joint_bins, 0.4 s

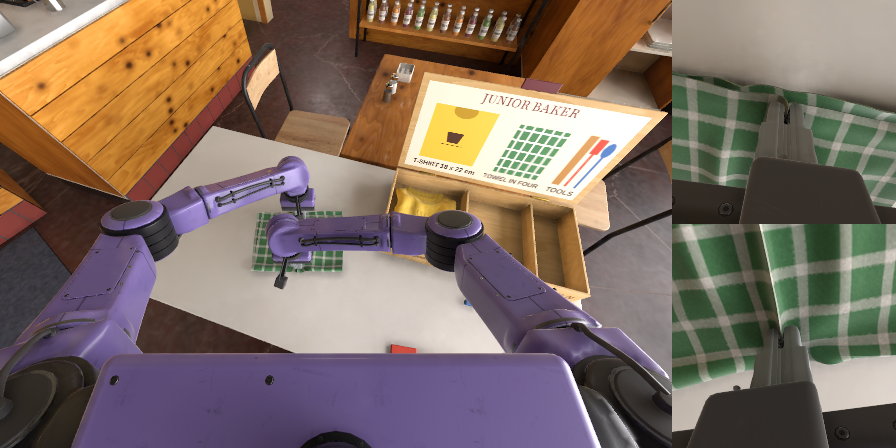R joints 62 -2 81 78 -93 -92 113, 393 111 15, 7 0 -100, 0 -100 0, 2. L joints 67 23 87 69 -82 -85 75, 551 109 15, 0 0 -100, 0 -100 0, 2. Torso joints 791. Base. Head 0 60. Camera 115 0 730, 50 0 -87, 0 -100 0

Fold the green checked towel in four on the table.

132 129 129 133 132 125 131 11 132 131 127 134 131 125 132 0 128 128 128 128 128 128
